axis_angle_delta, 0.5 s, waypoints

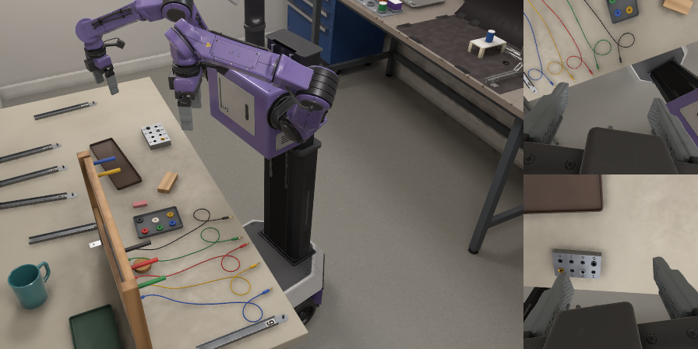R 380 -432 223, -9 0 -100, 6 -100 0, 94. L 393 177 417, 0 0 -100, -70 -71 0, 94. Base. Camera 962 1199 1169, -47 -61 -64, -79 62 0

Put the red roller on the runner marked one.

right position: -0.6 7.7 -6.5; rotation: -0.05 0.76 0.65 35.7
left position: 0.0 0.0 0.0
base: 0.0 0.0 0.0
